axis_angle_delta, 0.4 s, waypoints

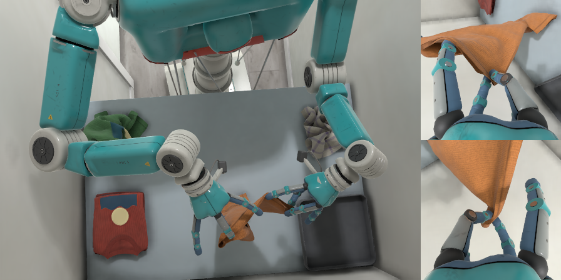R 559 -95 1191, 82 29 -50, 47 17 87, 0, tips 0 -5 121, 76 0 122, 0 8 123, -75 0 122. L 556 66 1083, 38 -77 -51, -72 10 -68, 0, tips 0 5 125, 76 0 122, 0 -6 128, -75 0 122. Base. Camera 456 -111 1932, -13 3 -99, 22 98 0

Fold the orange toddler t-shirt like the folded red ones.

right position: 1.0 -1.9 0.9; rotation: 0.04 -0.51 -0.86 9.0; thumb: 0.0 2.8 -2.6; index: 0.1 0.0 -0.1; middle: 0.0 -4.0 -4.4; ring: 0.0 0.0 0.0
left position: 1.6 -0.3 3.2; rotation: 0.22 -0.86 0.46 12.0; gripper: 0.1; thumb: 0.0 -3.7 -3.5; index: 0.0 0.0 0.0; middle: 0.0 5.4 -6.1; ring: 0.0 0.0 0.0
base: 0.0 0.0 0.0
